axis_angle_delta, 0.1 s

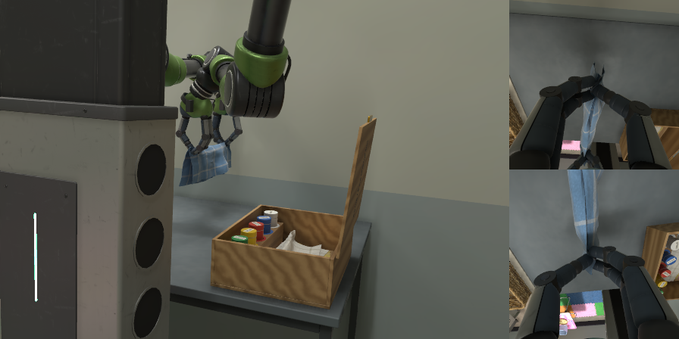R 536 150 1023, 0 -1 -100, 1 -100 1, 0, tips 0 -10 142, 12 2 144, -12 2 145. L 733 154 1022, 0 2 -100, 1 -100 -2, 0, tips 0 6 141, 12 -7 145, -12 -5 145. Base. Camera -561 -433 1200, 92 34 -18, 36 -93 5

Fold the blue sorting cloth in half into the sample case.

right position: -0.5 -0.3 0.0; rotation: 0.97 -0.19 0.16 0.1; thumb: 0.0 1.5 -0.8; index: 0.0 -1.2 -0.6; middle: 0.0 -1.4 -0.7
left position: -0.4 -0.4 -0.2; rotation: -1.00 0.04 -0.02 0.5; thumb: 0.0 -1.4 -0.7; index: 0.0 1.5 -0.8; middle: 0.0 1.4 -0.6
base: 0.0 0.0 0.0
